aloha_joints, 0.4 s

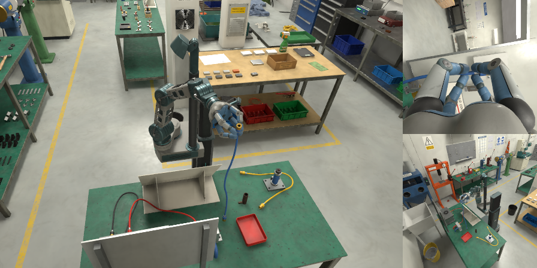R joints -67 -66 4 65 29 24 47, -127 650 619, -28 95 -11, 78 29 55, 13, tips 0 -15 154, 17 0 156, 0 18 156, -17 0 156. Torso joints 567. Base. Camera 194 1364 1271, -19 -73 -66, -98 22 4
[-1.170, -1.146, 0.078, 1.139, 0.507, 0.419, 0.817, 0.08, 0.000, -0.015, 0.154, 0.017, 0.000, 0.156, 0.000, 0.018, 0.156, -0.017, 0.000, 0.156, 0.567, 0.000, 0.000, 0.000]

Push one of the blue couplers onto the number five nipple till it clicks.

[-1.064, -1.206, 0.062, 1.344, 0.476, 0.494, 0.879, 0.00, 0.000, -0.007, 0.150, -0.001, 0.000, 0.146, 0.000, -0.001, 0.146, 0.000, 0.000, 0.146, 0.567, 0.000, 0.000, 0.000]
